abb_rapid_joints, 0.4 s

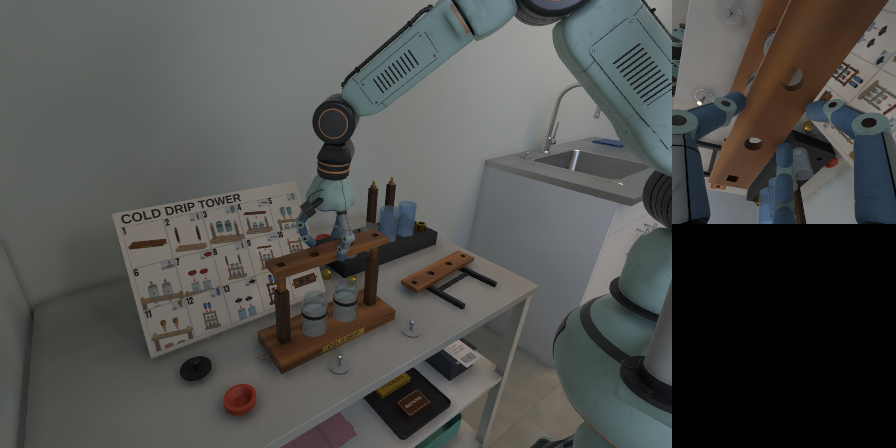R joints -39 34 92 -10 45 46, 444 337 218, 10 -1 -99, 99 -1 10, 59, tips 0 -48 147, 26 17 146, -29 18 145. Torso joints 308. Base. Camera -106 705 568, 74 -52 -42, -57 -82 3
MoveAbsJ [-38.8,34.3,92.3,-10.4,45.5,46.1], vmax, fine, tool0;
g_MoveTo 59.3;
Set_thumb [0.0,-47.8,146.7];
Set_index [26.4,16.8,145.7];
Set_middle [-28.9,17.5,145.5];
Set_torso [308.3];
Set_base [0.0,0.0,0.0];

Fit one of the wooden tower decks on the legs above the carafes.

MoveAbsJ [-38.7,35.2,92.5,-10.6,44.5,46.2], vmax, fine, tool0;
g_MoveTo 44.2;
Set_thumb [0.0,-29.7,143.4];
Set_index [24.7,4.1,142.8];
Set_middle [-27.8,6.6,143.0];
Set_base [0.0,-0.1,0.0];
